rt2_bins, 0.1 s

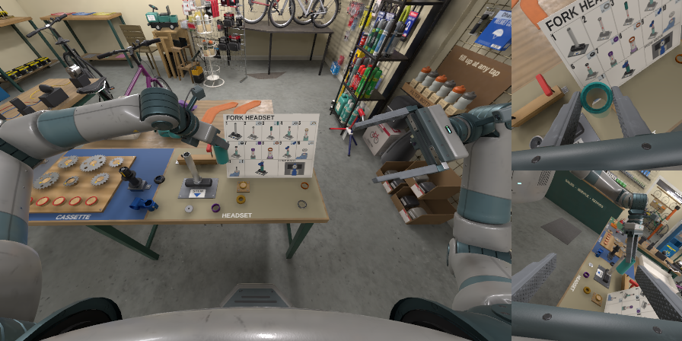R 432 -274 390, -9 96 -27, 89 19 40, 128. L 597 130 271, 51 -27 -81, -46 -89 1, 49. Base. Head 0 50. Camera 133 -1 676, 64 0 -77, 0 -100 0

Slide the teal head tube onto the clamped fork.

0 128 128 128 128 128 128 0 130 146 135 128 128 133 183 128 128 128 128 128
